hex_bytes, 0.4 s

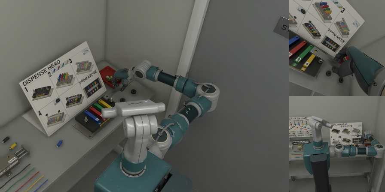R 15 1198 1171, -5 100 2, -79 -5 62, 18, tips 15 31 124, 23 64 125, 6 64 125, -10 42 56, -22 42 51. Base. Camera 1331, 9 73 68, 99 -12 0

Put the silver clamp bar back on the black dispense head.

C6684481B81380F807F62800800800800800800800800800800800800800800800800800800
